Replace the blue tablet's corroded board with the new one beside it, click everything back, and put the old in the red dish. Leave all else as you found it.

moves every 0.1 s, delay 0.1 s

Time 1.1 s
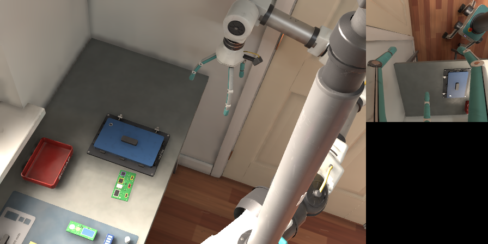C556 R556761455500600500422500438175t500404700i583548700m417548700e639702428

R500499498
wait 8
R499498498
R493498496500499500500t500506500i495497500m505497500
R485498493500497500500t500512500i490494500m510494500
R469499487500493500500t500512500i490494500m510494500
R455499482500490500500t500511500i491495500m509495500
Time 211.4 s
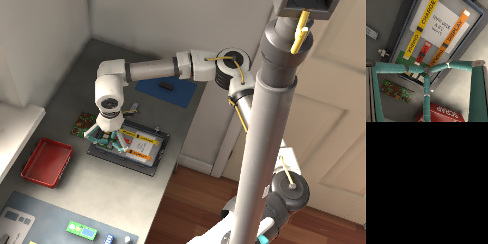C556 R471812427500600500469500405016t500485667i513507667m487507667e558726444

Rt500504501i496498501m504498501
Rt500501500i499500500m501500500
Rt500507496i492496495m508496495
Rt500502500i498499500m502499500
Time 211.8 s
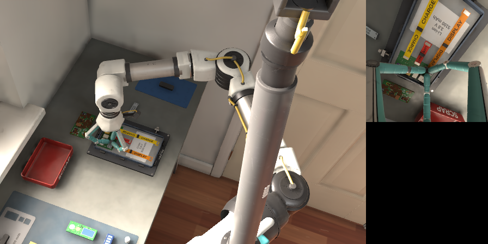C556 R471812427500600500469500405008t500490667i509505668m491505667e558726444

Rt500505497i494496497m506497497
R499499497t500498502i502501502m499501502
R498499493t500499501
R498500492
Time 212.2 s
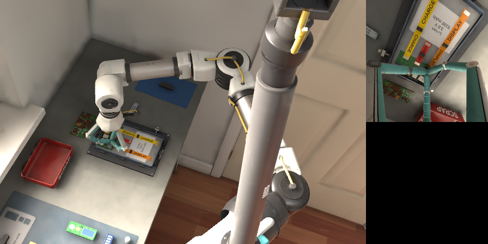C556 R471812427500600500469500405001t500493666i506503667m494503666e557726444

R498503493
R499506497
R500508498
R500510499
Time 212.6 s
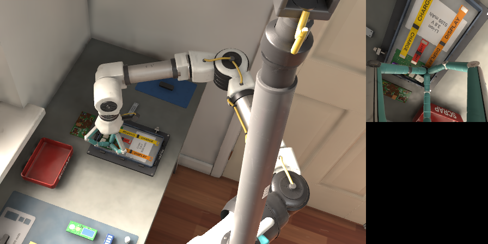C556 R470814425500600500469500405003t500492667i507504667m493504667e557727444

R500513498
R500515499t500499502m499500501
Rt500498502m500500501
R500510498t500502500i496497498m504497498
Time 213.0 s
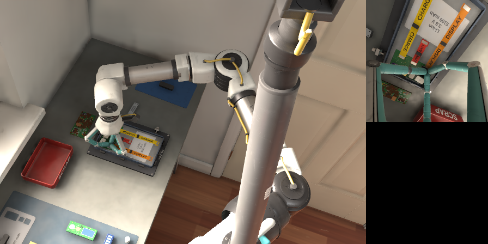C556 R470814425499600501469500405003t500493665i507505666m493504666e557727444

R500502498t500506497i490494495m510494495
R500495498t500511494i485491491m515491491
R500488498500499499500t500511494i484491491m516491491
R500482498t500509495i486493492m514493492
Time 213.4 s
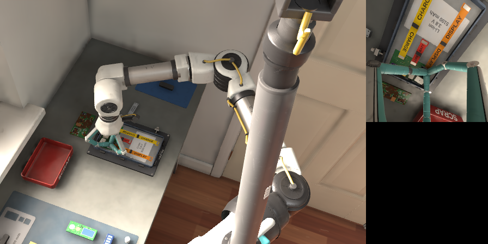C556 R470815425500600500469500405000t500495663i506502664m495502664e556727444

R501479498t500497504i503502503m497503503
R501483499
R500490499
Rt500499501m499501501
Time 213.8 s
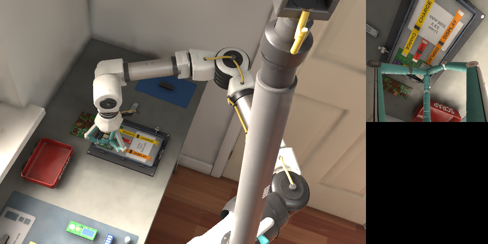C556 R471809425500600500469500405001t500493666i506503667m494503667e557724444

hold
hold
R503499505t500494500i505503500m495503500
R506499513t500490500i508505500m492505500e508499502
